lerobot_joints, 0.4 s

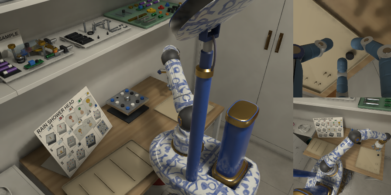R joints 32 57 -28 67 27 62 21, 464 -430 98, 1 1 -100, 12 -99 0, 33, tips 0 -25 146, 21 12 147, -21 12 146. Torso joints 578. Base. Camera -408 829 1118, 53 -61 -59, -76 -65 -2
{"j1.pos": 32.1, "j2.pos": 57.2, "j3.pos": -28.3, "j4.pos": 67.1, "j5.pos": 27.4, "j6.pos": 62.0, "j7.pos": 20.9, "grip.pos": 23, "thumb_x.pos": 0.0, "thumb_y.pos": -24.6, "thumb_z.pos": 146.3, "index_x.pos": 21.4, "index_y.pos": 11.9, "index_z.pos": 146.8, "middle_x.pos": -21.0, "middle_y.pos": 12.4, "middle_z.pos": 146.5, "t1.pos": 577.8, "forward.pos": 0.0, "left.pos": 0.0, "turn_left.pos": 0.0}

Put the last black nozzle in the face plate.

{"j1.pos": 40.1, "j2.pos": 61.8, "j3.pos": -27.2, "j4.pos": 61.5, "j5.pos": 27.3, "j6.pos": 62.3, "j7.pos": 14.4, "grip.pos": 23, "thumb_x.pos": 0.0, "thumb_y.pos": -24.7, "thumb_z.pos": 146.3, "index_x.pos": 21.6, "index_y.pos": 11.8, "index_z.pos": 146.1, "middle_x.pos": -20.8, "middle_y.pos": 12.2, "middle_z.pos": 146.5, "t1.pos": 577.8, "forward.pos": 0.0, "left.pos": 0.0, "turn_left.pos": 0.0}
